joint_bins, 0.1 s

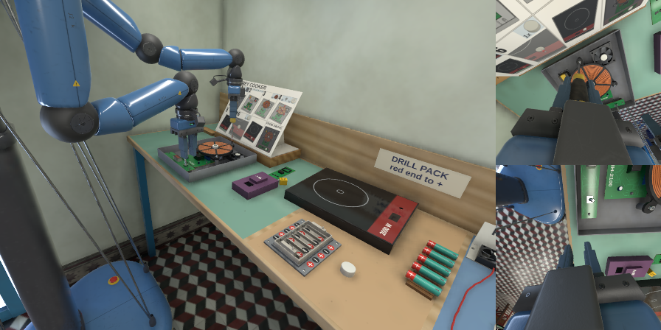R joints -16 -12 117 0 -105 -82, 350 -138 972, 0 0 -100, 99 15 0, 24. L joints -20 45 49 0 -94 -17, 646 4 1043, 0 0 -100, -61 -79 0, 30. Torso joints 845. Base. Camera -3 -820 1295, 61 66 -43, 76 -65 7

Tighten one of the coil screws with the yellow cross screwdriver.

128 128 128 128 128 128 65 128 128 128 128 128 173 1 128 128 128 128
